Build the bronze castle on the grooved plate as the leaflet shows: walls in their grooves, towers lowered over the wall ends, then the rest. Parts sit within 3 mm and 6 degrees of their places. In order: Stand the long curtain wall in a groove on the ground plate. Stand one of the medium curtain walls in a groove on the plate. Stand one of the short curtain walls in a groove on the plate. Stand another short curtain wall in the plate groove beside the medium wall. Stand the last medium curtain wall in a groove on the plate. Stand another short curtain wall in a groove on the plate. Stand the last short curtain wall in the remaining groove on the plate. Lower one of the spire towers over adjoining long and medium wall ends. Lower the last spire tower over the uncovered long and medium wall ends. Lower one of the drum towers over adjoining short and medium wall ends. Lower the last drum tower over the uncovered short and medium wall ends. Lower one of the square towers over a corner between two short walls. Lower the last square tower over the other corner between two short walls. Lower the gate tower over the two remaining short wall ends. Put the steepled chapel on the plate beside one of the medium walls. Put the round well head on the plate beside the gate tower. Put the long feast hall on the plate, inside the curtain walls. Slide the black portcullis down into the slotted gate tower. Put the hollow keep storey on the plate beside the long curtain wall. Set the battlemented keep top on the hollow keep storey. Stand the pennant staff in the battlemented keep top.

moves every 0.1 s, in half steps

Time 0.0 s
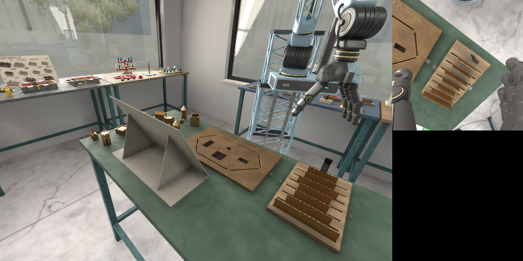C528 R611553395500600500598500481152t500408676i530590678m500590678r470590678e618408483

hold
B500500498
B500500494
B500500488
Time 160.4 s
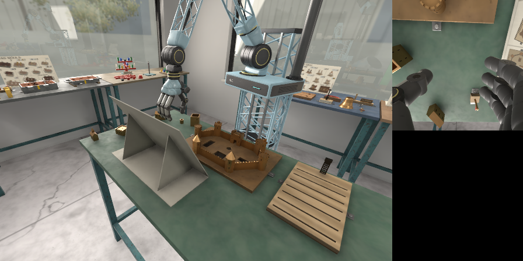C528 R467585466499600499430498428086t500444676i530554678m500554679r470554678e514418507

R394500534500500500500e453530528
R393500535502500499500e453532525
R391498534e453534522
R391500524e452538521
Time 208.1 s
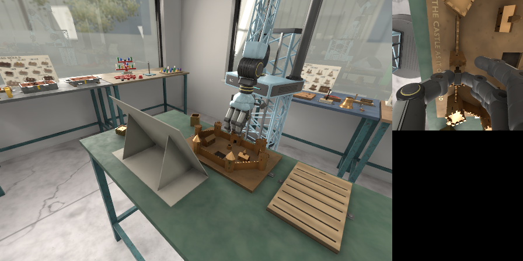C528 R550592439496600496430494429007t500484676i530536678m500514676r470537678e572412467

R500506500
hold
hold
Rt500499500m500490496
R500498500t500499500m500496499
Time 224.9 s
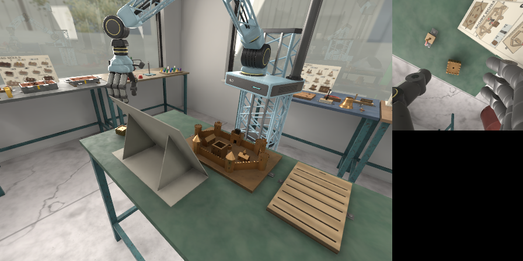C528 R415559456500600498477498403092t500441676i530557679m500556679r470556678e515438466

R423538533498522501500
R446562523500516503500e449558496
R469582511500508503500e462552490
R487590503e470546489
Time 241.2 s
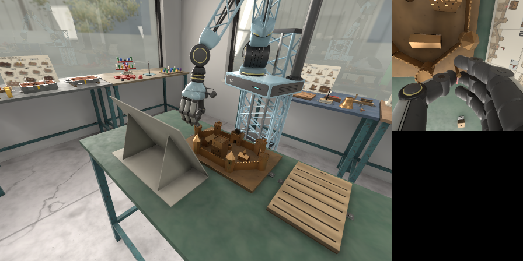C528 R497580432493599489432487428000t500488675i530503676m500509679r470507676e564418460

R585478442501500502500e584488499
R583478443500500503500e581490501
R581480443e579492503
R578482446500500503500e575496501
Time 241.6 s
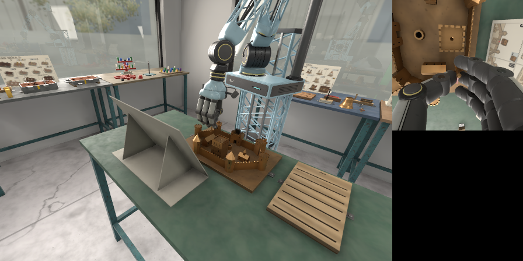C528 R515576420491599489432486428000t500488675i530503676m500509679r470507676e582416460

R563496456e556504494
R545514469
R521524484
R506522495
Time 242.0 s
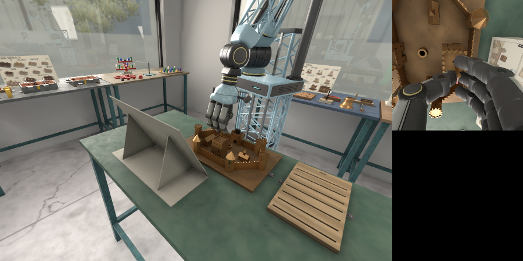C528 R523579414490599490432485428000t500488675i530503676m500509679r470507676e590418458

R501514502
hold
hold
R500500500
hold
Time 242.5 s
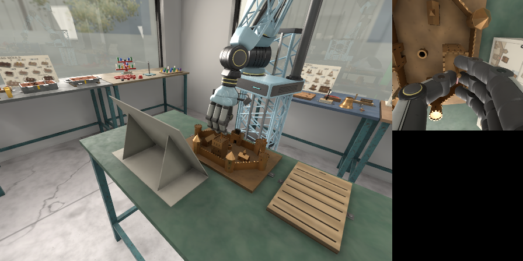C528 R523580414490599489432485428000t500488675i530503676m500509679r470507676e589418457

hold
hold
R498502501
R497504503
R497504503
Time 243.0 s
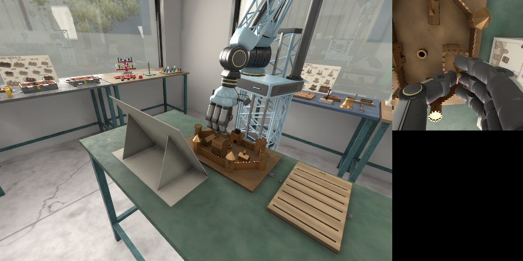C528 R523580414490599489432485428000t500488675i530503676m500509679r470507676e588418457

R498504501
R500504500
R499506498
hold
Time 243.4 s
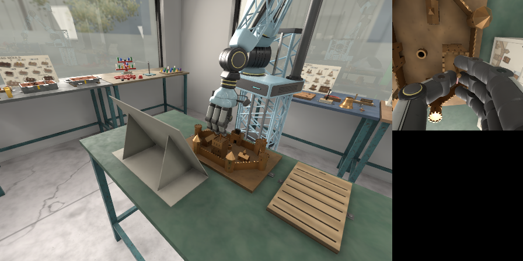C528 R523582414490599489432485428000t500488675i530503676m500509679r470507676e588419456

R500504500
R501506502
R501510502
R500510500
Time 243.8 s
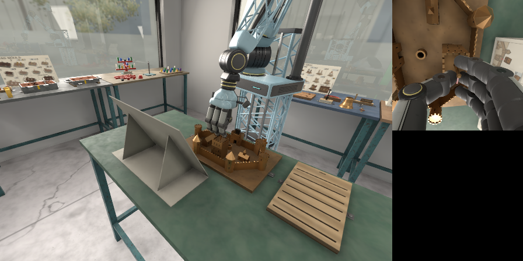C528 R523583414490599489432485428000t500488675i530503676m500509679r470507676e587420455

R498508501
R498508501
R500508500
R500506500
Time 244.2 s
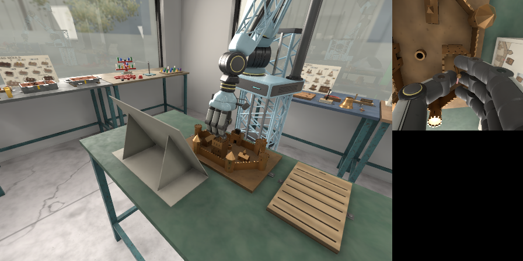C528 R523585414490599489432485428000t500488675i530503676m500509679r470507676e585420454

hold
R500500500t500505498m500491497r500499500
hold
R500500500
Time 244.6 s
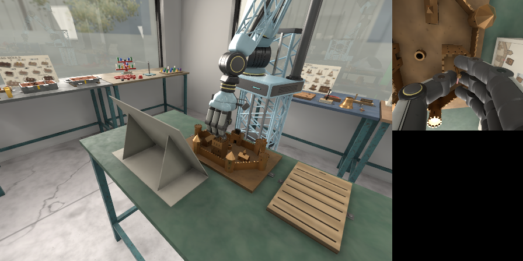C528 R523585414490599489432485428000t500488675i530503676m500509679r470506676e585420454

hold
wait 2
Rt500503499m500495498
R500498500t500501500m500499500
Rt500499500i500501500m500501500r500501500
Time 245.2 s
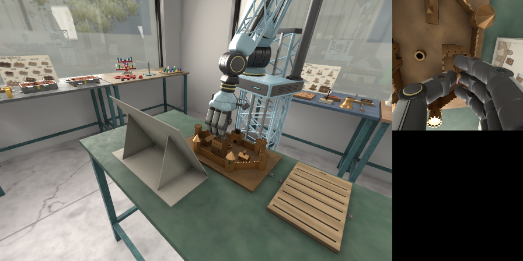C528 R523585414490599489432485428000t500488675i530503676m500509679r470506676e585420454

R500498500
R500496500t500499499i500502500m500501499r500502500
R500492500t500499499i500502500r500502500
R500480500t500495500i500505500m500505500r500505500
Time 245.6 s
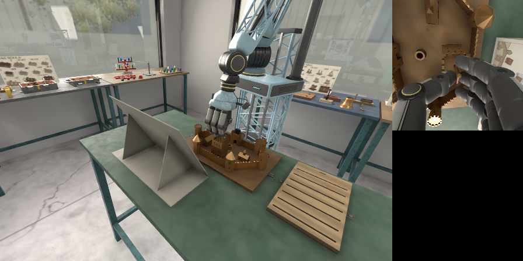C528 R523584414490599489432485428001t500486675i530504676m500511679r470507676e586420455

R500466500t500492501i500511501m500508500r500508501
R500448503t500494500i500511501m500507499r500508501
R500434500t500497500m500504499
R500428500i500505501m500501500r500503501e538474541
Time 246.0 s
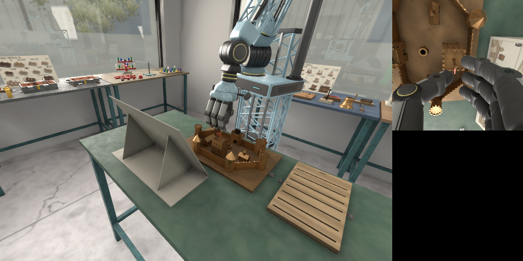C528 R523573414490599489432485428014t500480675i530515677m500517678r470515677e591415462

R500428500t500501500r500502501
R500436500
R498448501
R499466498
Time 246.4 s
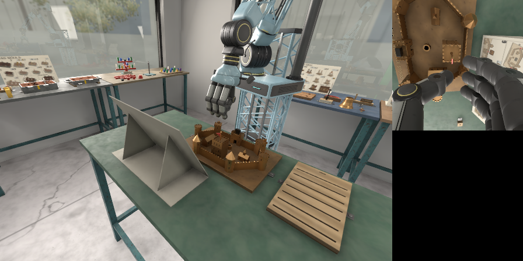C528 R523559415490599489432485428014t500481675i530517678m500518679r470517678e596410471

R500480497
R500490500
hold
R500498500
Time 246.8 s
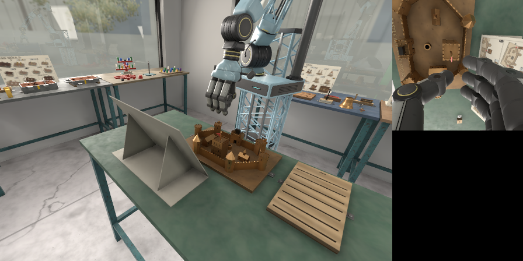C528 R523557414490599489432485428014t500481675i530517678m500518679r470517678e597409472

hold
hold
hold
hold
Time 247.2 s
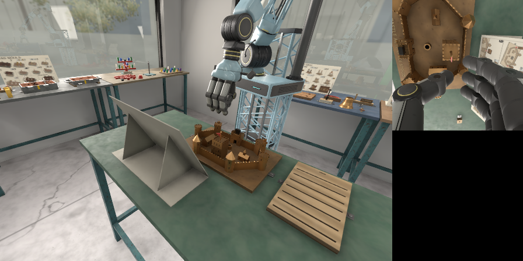C528 R523556414490599489432485428014t500481675i530517678m500518679r470517678e597409472

hold
hold
hold
hold
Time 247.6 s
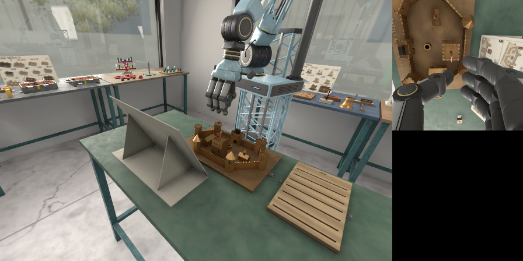C528 R523556414490599489432485428014t500481675i530517678m500518679r470517678e597409472

hold
hold
hold
hold
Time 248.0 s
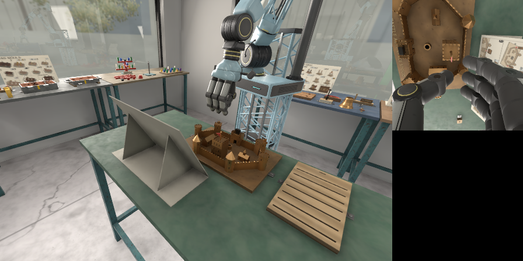C528 R523556414490599489432485428014t500481675i530517678m500518679r470517678e597409472

done
